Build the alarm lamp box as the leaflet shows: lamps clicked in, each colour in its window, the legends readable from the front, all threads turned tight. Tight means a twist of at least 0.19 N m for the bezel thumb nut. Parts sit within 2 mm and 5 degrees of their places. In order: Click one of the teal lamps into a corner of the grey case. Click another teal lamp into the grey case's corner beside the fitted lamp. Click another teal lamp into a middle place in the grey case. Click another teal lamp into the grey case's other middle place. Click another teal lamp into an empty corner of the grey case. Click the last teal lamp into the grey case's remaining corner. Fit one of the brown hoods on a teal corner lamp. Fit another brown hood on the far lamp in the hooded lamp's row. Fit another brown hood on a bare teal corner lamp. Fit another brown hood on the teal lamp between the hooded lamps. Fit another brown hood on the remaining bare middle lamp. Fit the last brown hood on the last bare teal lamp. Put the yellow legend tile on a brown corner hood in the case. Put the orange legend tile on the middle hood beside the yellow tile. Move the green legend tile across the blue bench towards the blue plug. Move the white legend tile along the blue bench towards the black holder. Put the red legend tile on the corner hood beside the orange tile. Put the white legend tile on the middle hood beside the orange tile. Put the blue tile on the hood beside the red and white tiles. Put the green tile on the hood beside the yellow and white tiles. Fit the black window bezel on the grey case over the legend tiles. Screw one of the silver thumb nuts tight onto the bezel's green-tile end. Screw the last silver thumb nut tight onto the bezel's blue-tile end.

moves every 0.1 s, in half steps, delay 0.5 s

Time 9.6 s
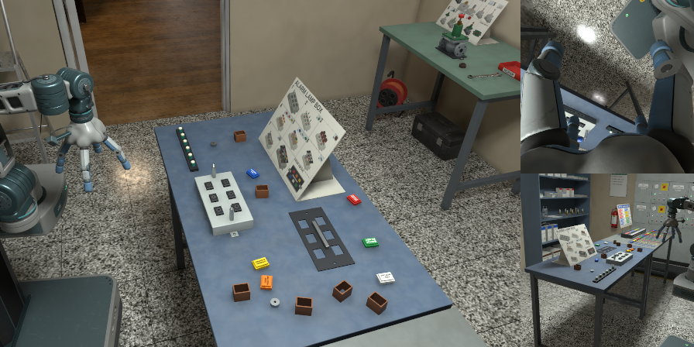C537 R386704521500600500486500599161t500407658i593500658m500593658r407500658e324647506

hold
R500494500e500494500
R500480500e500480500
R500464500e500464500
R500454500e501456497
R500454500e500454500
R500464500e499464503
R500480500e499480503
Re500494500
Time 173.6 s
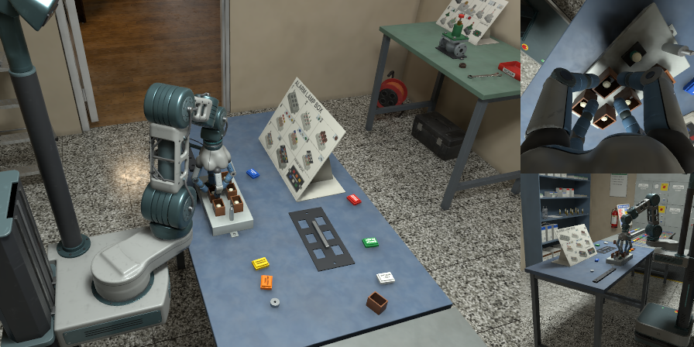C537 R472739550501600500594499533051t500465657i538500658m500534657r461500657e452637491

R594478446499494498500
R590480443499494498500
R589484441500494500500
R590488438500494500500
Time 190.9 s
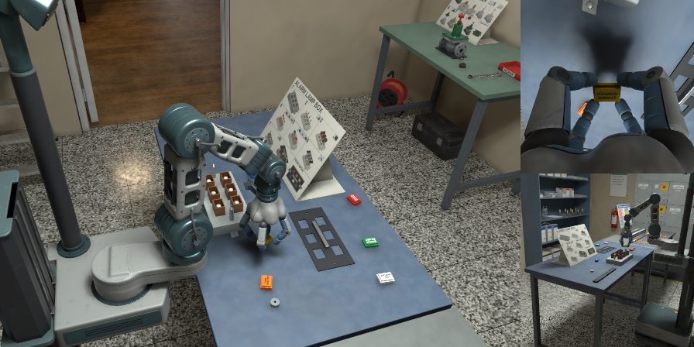C537 R511742501500600500600500495048t500466657i534500657m500533657r467500657e464636465

R448502585500424500500
R439518576500430500500
R436526565500438500500
R444528545503462501500
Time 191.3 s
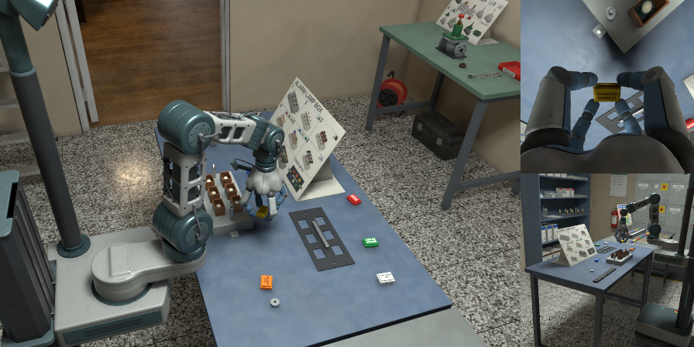C537 R508733519500600500587500549048t500466657i534500657m500533657r467500657e465636470

R457524530503486501500
R471516518
R481510511
hold
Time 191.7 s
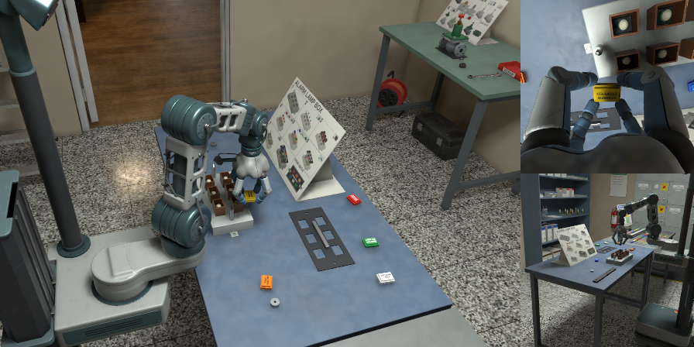C537 R496735535500600499551501586048t500466657i534500657m500533657r467500657e464637480

hold
hold
R500500500
R500502500
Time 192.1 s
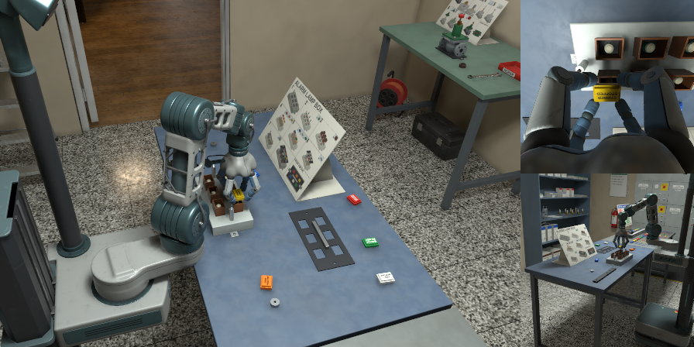C537 R489739540500600500545500589048t500466657i534500657m500533657r467500657e463637483

R500506500500498500500
R500512500499496498500
R500512500
R500510500
R500508500
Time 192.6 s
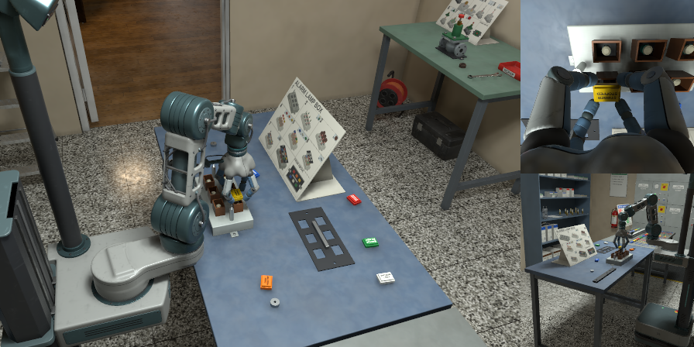C537 R488739540500600500546500589048t500466657i534500657m500533657r467500657e463637483

R500508500
R500508500
R500508500
hold
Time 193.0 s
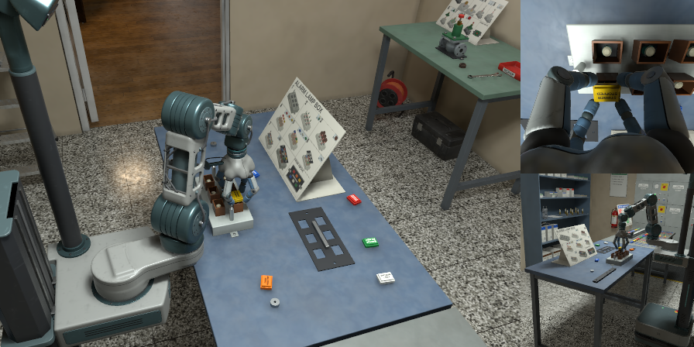C537 R488742540500600500544500590048t500466657i534500657m500533657r467500657e463638485

hold
hold
Rt500501499i497499499m500498499r502499499
R500498500t500501500i499500500m500499500r501500500
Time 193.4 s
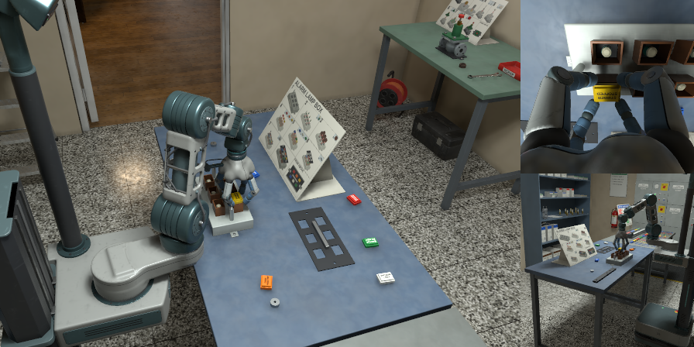C537 R488743540500600500544500590048t500466657i534500657m500533657r467500657e464638485

Rt500498500i502500500m500502500r498500500
R500494500t500496500i505500500m500504500r496500500
R502476499t500489500i511500500m500512500r489500500
R502454495500498500500t500477500i522500500m500524500r477500500
R510436471500494500500t500479500i521500500m500522500r478500500
R519428444498490501500t500486500
